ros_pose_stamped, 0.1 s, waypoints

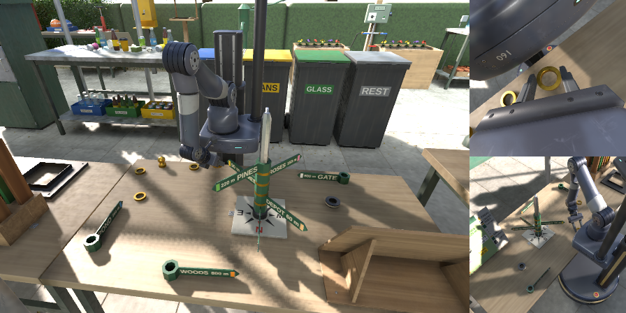R 205 -7 74, -69 31 -66, 41 91 0, 49. Base. Camera 1167 200 729, -84 -11 -54, -13 99 0
pose: {position: {x: 0.2047, y: -0.0072, z: 0.0743}, orientation: {x: -0.192, y: -0.891, z: -0.086, w: 0.403}}
gripper: {position: 0.0487}
base: {forward: 0.0000, left: 0.0000, turn_left: 0.000}

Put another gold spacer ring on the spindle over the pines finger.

pose: {position: {x: 0.2631, y: -0.0048, z: 0.1382}, orientation: {x: -0.232, y: -0.895, z: -0.085, w: 0.370}}
gripper: {position: 0.0369}
base: {forward: -0.0003, left: 0.0006, turn_left: 0.000}
